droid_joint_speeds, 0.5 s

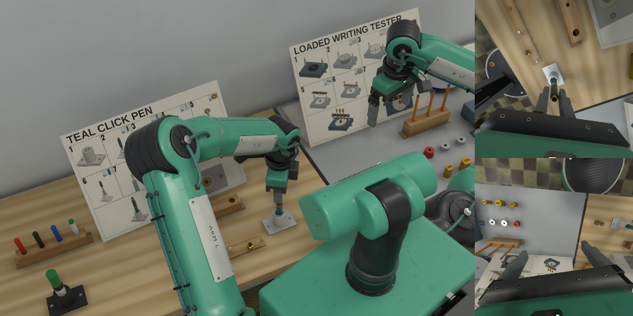R joints 116 87 -89 123 -74 112 -141, 389 -451 1070, 0 0 -100, 0 100 0, 110. L joints 129 -10 -122 98 -48 54 124, 439 -139 946, 0 0 -100, 66 -75 0, 20. Torso joints 561. Camera -212 424 2035, 55 -38 -74, -61 -79 -5

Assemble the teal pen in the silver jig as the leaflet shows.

[0.00, 0.00, 0.00, 0.00, 0.00, 0.00, 0.00, 0.00, 0.00, 0.00, 0.00, -0.01, 0.00, 0.01, -0.01, 0.91, 0.000]
